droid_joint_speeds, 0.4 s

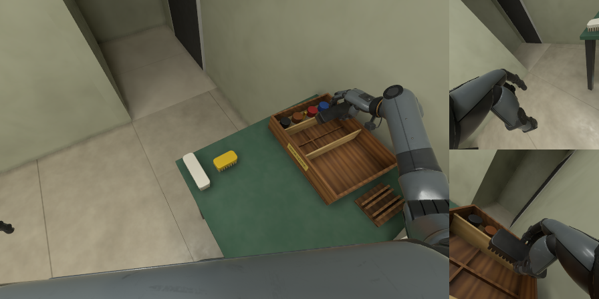R joints 13 39 9 69 76 -49 -52, 624 -486 136, 31 11 -94, 88 34 33, 41, tips 17 17 124, 26 74 125, 6 74 125, -14 42 56. L joints -52 20 40 137 59 -64 -20, 232 508 208, 0 1 -100, -100 -8 0, 46, tips 16 -4 123, 27 -88 125, 6 -44 75, -13 -40 66. Torso joints 804. Base. Head -6 58. Camera 118 -7 743, 52 -5 -85, -10 -100 0

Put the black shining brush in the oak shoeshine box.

[0.05, -0.07, -0.01, -0.21, 0.07, 0.06, -0.22, 0.73, 0.000, 0.000, 0.000, 0.000, 0.000, 0.000, 0.000, 0.000, 0.000, 0.000, 0.000, 0.000, 0.00, 0.00, 0.00, 0.00, 0.00, 0.00, 0.00, 0.53, 0.000, 0.000, 0.000, 0.000, 0.000, 0.000, 0.000, 0.000, 0.000, 0.000, 0.000, 0.000, 0.000, 0.000, 0.000, 0.000, 0.00, 0.00]
